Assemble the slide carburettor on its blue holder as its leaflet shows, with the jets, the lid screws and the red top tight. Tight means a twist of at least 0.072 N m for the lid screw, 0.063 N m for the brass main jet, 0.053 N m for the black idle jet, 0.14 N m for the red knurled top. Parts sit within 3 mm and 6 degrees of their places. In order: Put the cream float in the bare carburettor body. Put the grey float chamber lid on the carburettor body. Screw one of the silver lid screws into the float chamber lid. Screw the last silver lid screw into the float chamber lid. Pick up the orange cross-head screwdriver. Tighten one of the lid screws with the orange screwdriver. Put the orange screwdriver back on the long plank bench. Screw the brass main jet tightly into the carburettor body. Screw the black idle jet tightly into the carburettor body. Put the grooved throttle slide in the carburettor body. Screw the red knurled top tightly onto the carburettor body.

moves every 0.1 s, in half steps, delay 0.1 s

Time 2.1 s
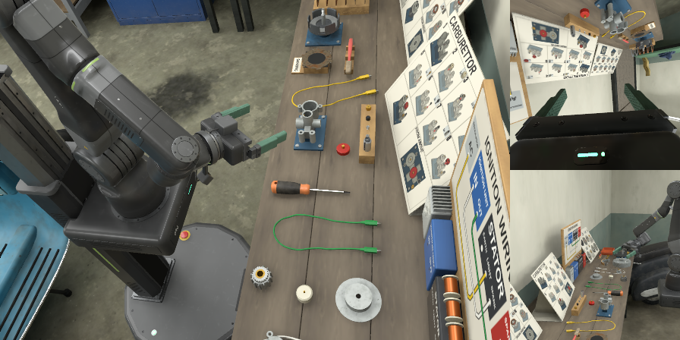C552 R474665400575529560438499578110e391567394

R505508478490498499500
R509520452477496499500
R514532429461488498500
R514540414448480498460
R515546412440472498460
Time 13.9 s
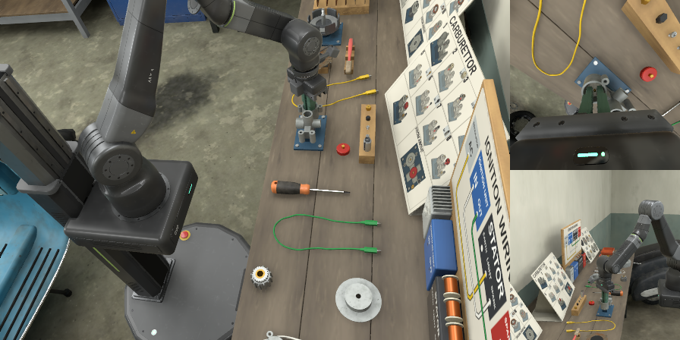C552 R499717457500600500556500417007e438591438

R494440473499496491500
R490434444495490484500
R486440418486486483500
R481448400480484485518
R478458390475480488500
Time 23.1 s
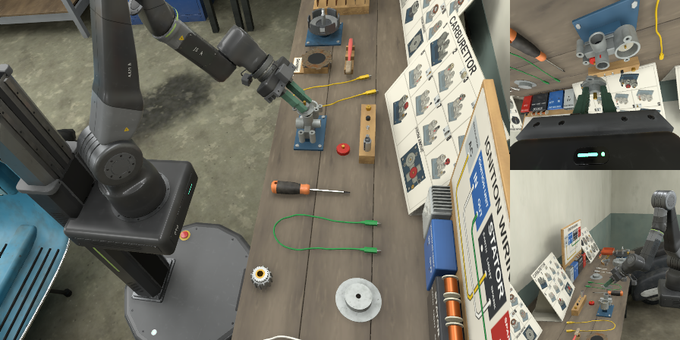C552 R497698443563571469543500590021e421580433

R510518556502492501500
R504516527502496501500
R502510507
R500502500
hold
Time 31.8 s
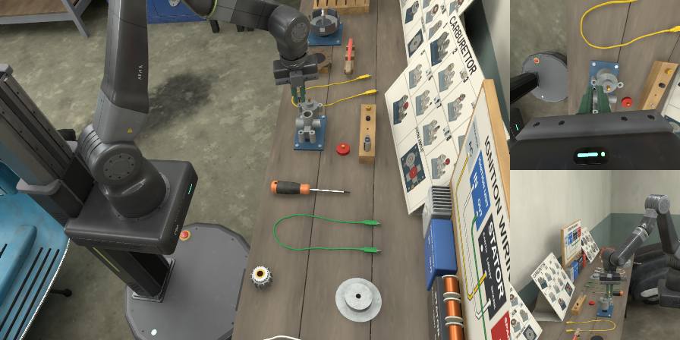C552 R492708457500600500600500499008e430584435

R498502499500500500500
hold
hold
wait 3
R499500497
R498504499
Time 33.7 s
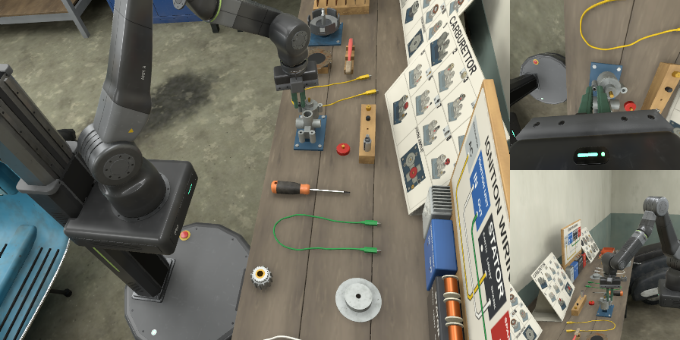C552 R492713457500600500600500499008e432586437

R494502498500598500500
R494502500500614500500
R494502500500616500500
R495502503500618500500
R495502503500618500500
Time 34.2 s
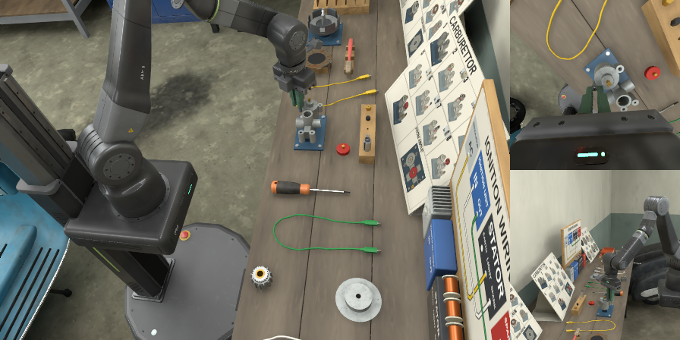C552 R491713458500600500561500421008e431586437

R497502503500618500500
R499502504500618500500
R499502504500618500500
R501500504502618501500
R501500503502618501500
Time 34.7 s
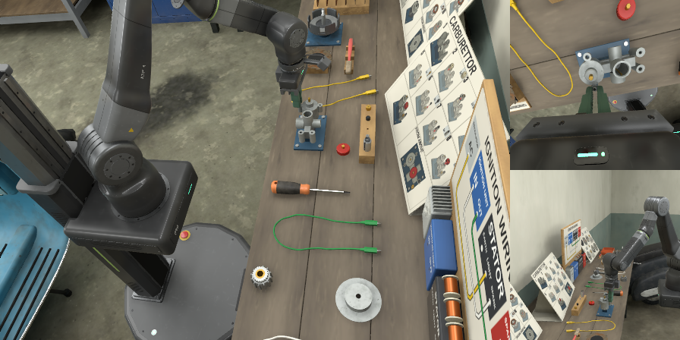C552 R491713459500600499457500410008e431586438

R501500503500618500500
R504500501500616500500
R504500499501616498500
R504500499501616498500
R503500497500608500514
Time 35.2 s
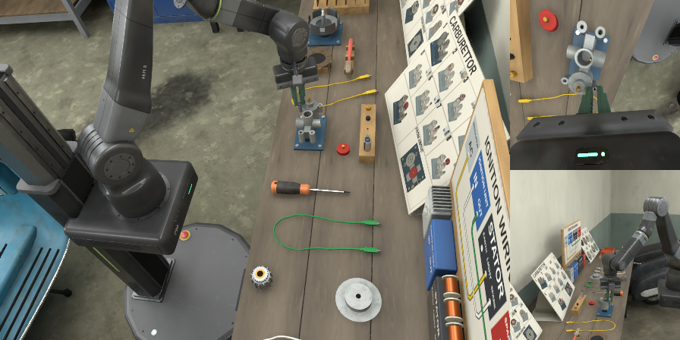C552 R492713460500600500400500498008e432587438

R501500498500568500504
hold
R501500498
hold
hold
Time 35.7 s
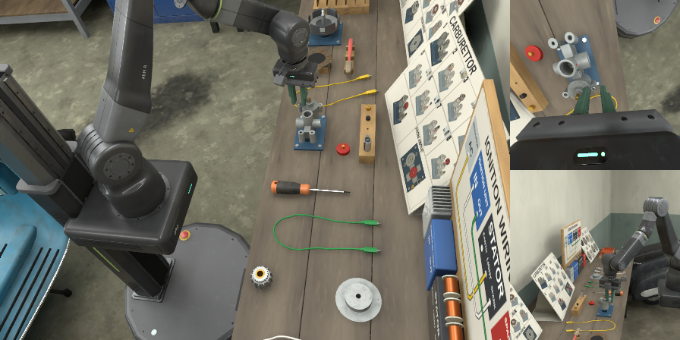C552 R492713460499600500408500539012e432587438

R498498499500492500500
R496498501500452500500
R494498500501408498500
R492498498501388498500
R493498496500384500500
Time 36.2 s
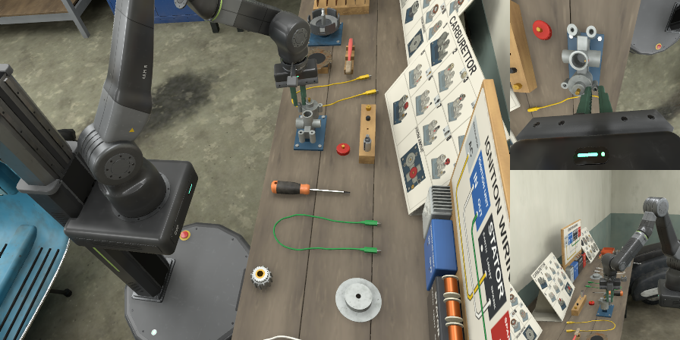C552 R492713460500600500400500493012e432587438

R493498496500382500500
R493498496500384500500
R495498494500384500500
R496500492500384500500
R498500493500384500500
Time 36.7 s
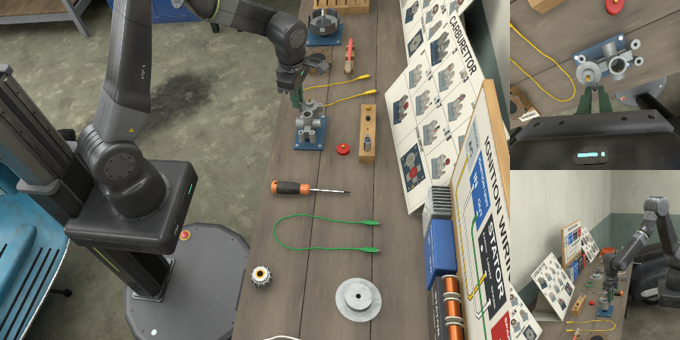C552 R491713459500600500461500408012e431586438

R498498493500384500500
R500498494500382500500
R500498494500382500500
R502498494500384500500
R501498496500384500500
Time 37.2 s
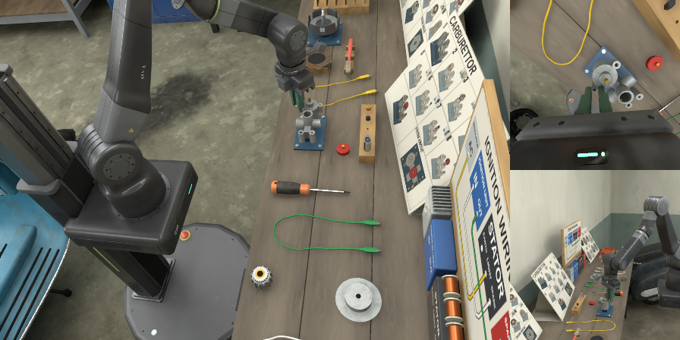C552 R491713458500600500565500424012e432586437

R503500497500384500500
R503500497500392500488
R501498496500432500500
hold
hold
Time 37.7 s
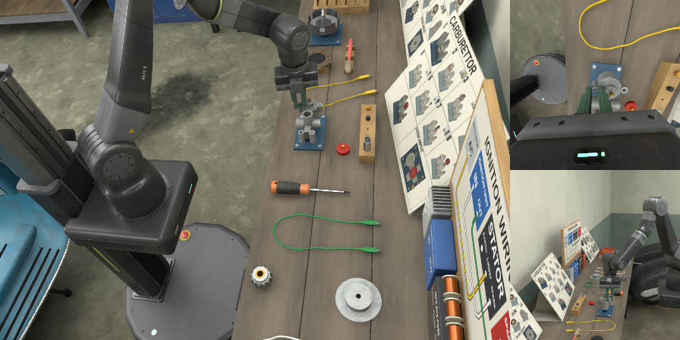C552 R492713457499600500600501499012e432587437

hold
hold
R498498499501508498500
R496498499501548498500
R494498500500592500500
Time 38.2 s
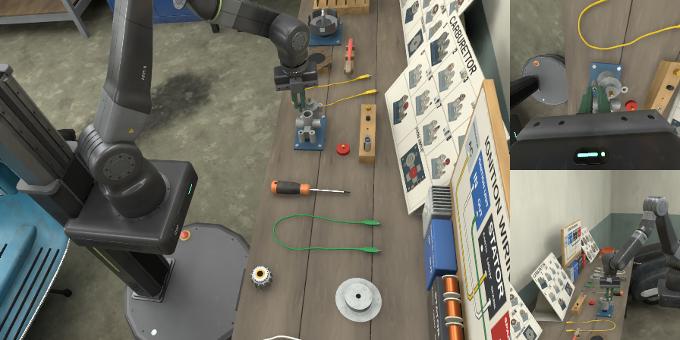C552 R492713457500600500600500491008e432586437

R493498502500612500500
R495498503500616500500
R495498503500616500500
R497498503500616500500
R499498504500616500500
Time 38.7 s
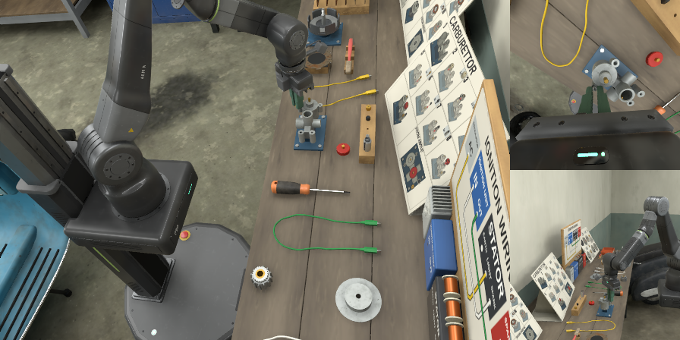C552 R491713458500600500542500409008e431586437

R499498504501616498500
R501498504501616498500
R501498503500618500500
R503498503500618500500
R504498501501616498500
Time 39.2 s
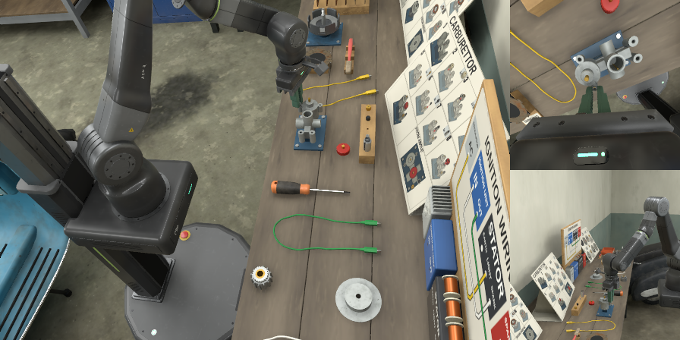C552 R491713460500600499437499422008e431587438

R504498499501616498500
R504498499501616498500
R505498497500616500500
R503498497500608500514
R501498496500568500504
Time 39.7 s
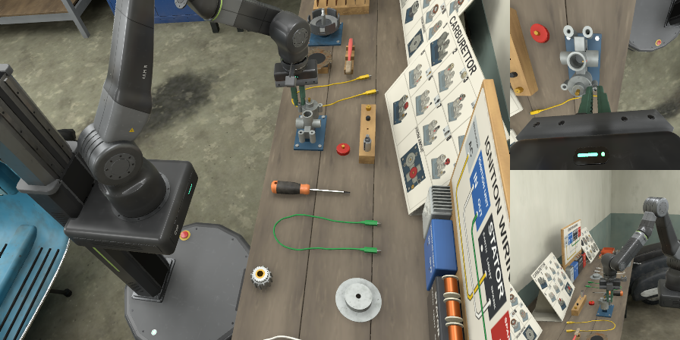C552 R492713460499600500402499519008e432587438

R499498497499524497500
R499498497
hold
hold
hold
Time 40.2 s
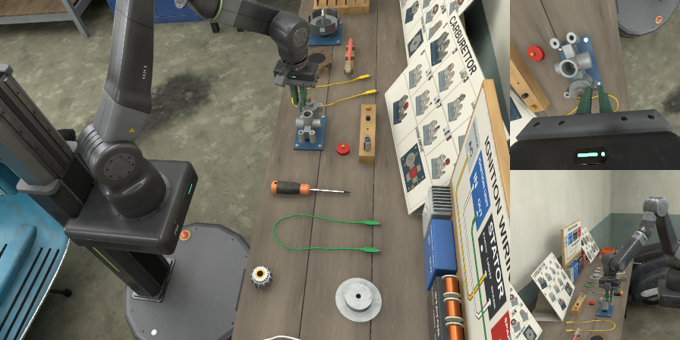C552 R493713460500600500408500539012e432587438

hold
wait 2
R494498498500452500500
R492498498500402500500
R492498498500384500500
R492498498500384500500
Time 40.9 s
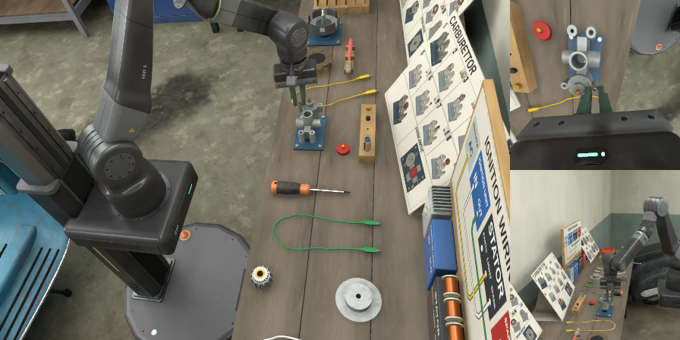C552 R492713460500600500400500492012e432587438

R495498496499384502500
R495498494499384502500
R495498494500384500500
R495498494502384501500
R497498495500384500500
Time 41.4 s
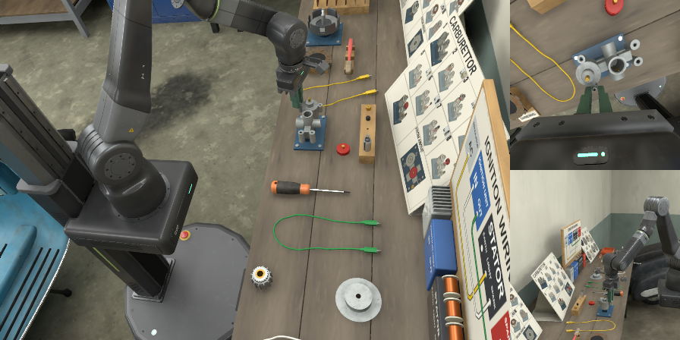C552 R491713459500600500461500408012e431586438

R500500494500384500500
R500498494500384500500
R500498494500384500500
R502498494500382500500
R501498496500382500500
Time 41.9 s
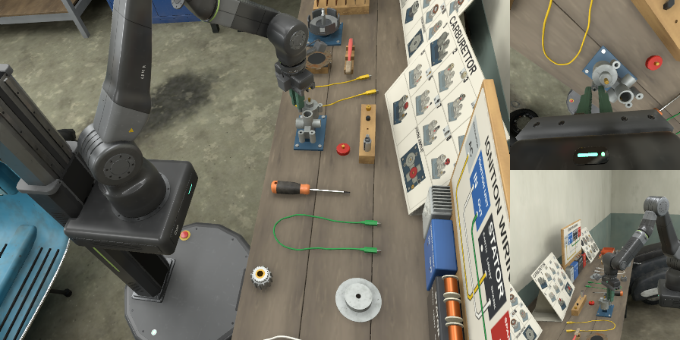C552 R491713458500600500565500424012e431586437

R503498497500384500500
R503498497500392500488
R501500498500432500500
hold
hold
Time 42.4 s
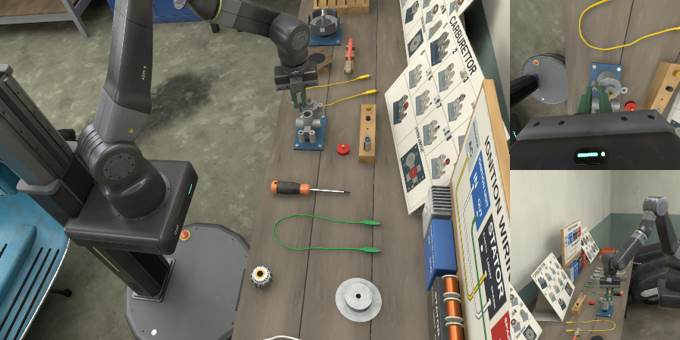C552 R492713457500600500600500499009e432587437

R499498497500508500500
R496498499500548500500
R494498498501592498500
R494498500501612498500
R494498500500616500500
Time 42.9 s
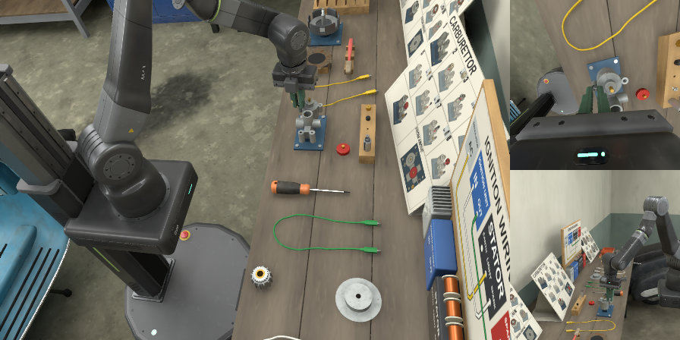C552 R491713458500600500589500454008e432586437

R495498503500618500500
R495498503500616500500
R497498503502616501500
R497498503502616501500
R499498504500616500500
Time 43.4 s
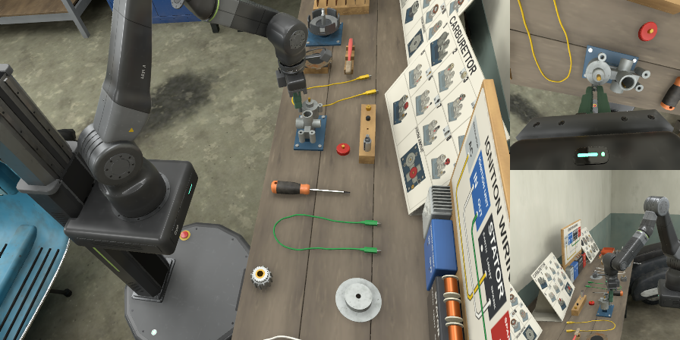C552 R491713459500600500499500400008e431586437

R499498502500616500500
R501498503500618500500
R501498503500618500500
R502498501500616500500
R502498501500616500500
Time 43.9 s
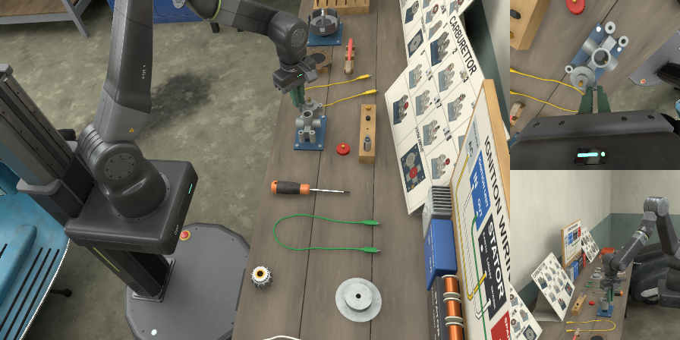C552 R491713460500600500410500456008e432587438

R503498499500616500500
R503498499501608498514
R501498498501568498504
R498498499500524500500
hold
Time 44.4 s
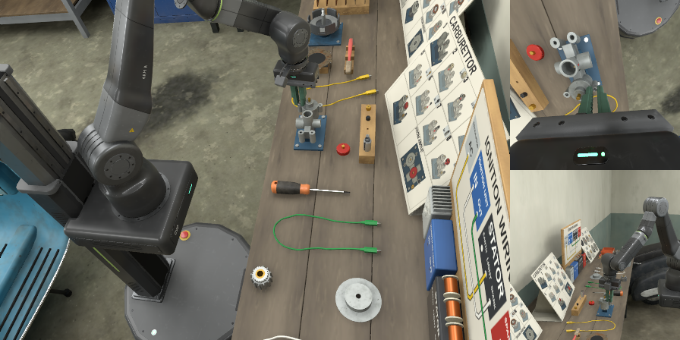C552 R492713460500600500408500538008e432587438

hold
hold
R499498497500492500500
R497498497500452500500
R494498498500408500500
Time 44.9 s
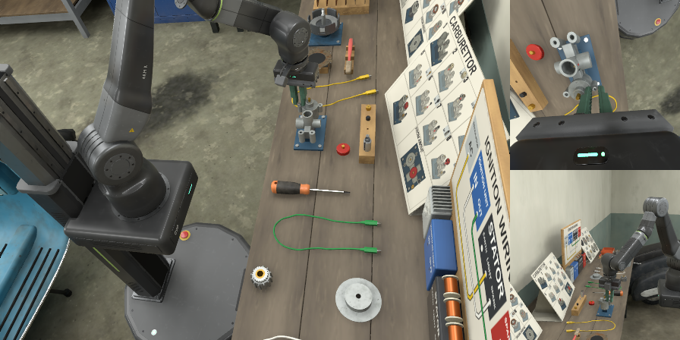C552 R492713460500600500405500532012e432587438

R494498500501386498500
R494498498500384500500
R493498496500384500500
R494498494500384500500
R495498494500384500500
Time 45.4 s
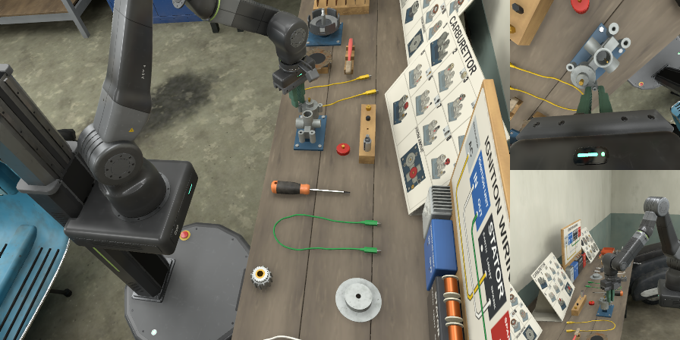C552 R491713460500600500426500433012e431587438

R497498495500384500500
R498500493500382500500
R498500493500382500500
R500498494500384500500
R500498494500384500500
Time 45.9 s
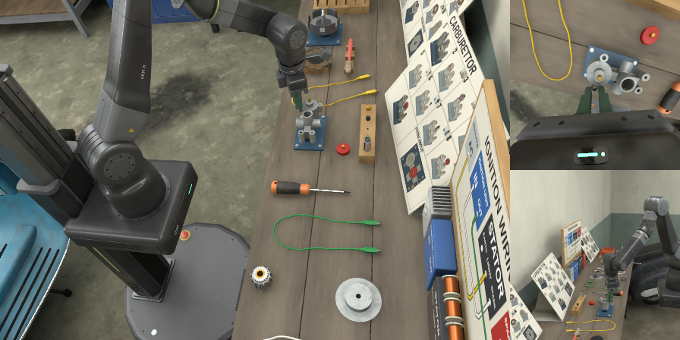C552 R491713458500600500526500404012e431586437

R502498494500384500500
R502498494500384500500
R503498497500384500500
R503498499500392500488
R501500498500432500500
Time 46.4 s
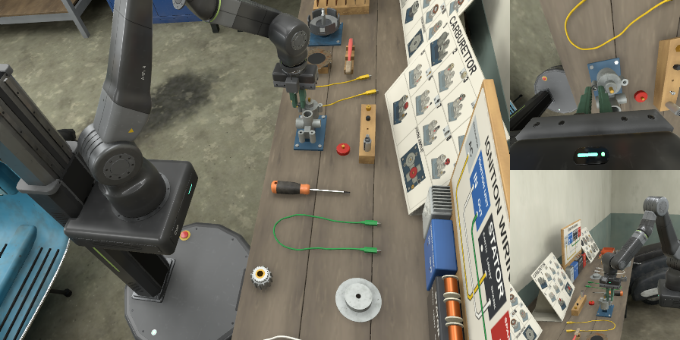C552 R492713457500600500598500479012e432586437

R499500497500476500500
hold
R499498497500508500500
R497498497500550500500
R494498498500594500500
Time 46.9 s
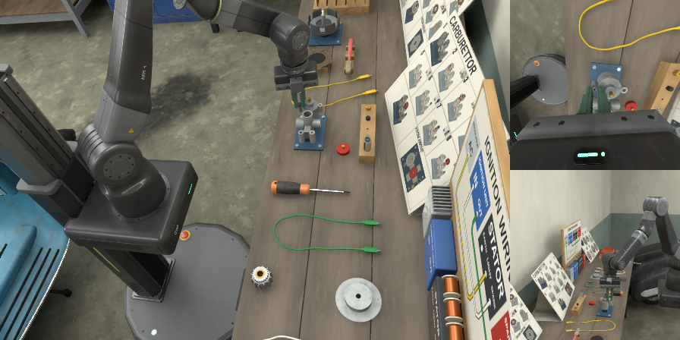C552 R492713458500600500600501492008e432586437

R494498500498612499500
R494498500500616500500
R496498501500616500500
R495498503500616500500
R495498503500616500500
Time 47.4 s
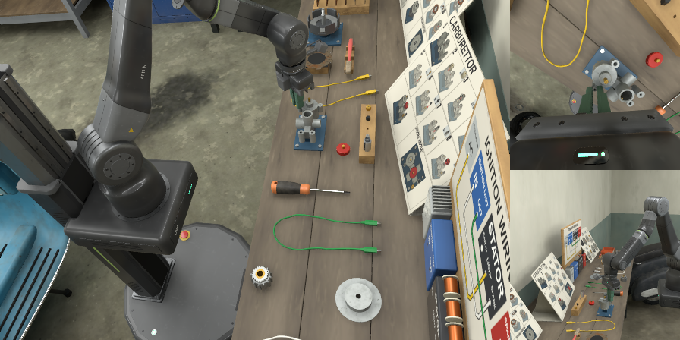C552 R491713458500600500542500409008e431586437

R497498503500616500500
R497498503500618500500
R499498504500618500500
R499498502500616500500
R501498503500616500500
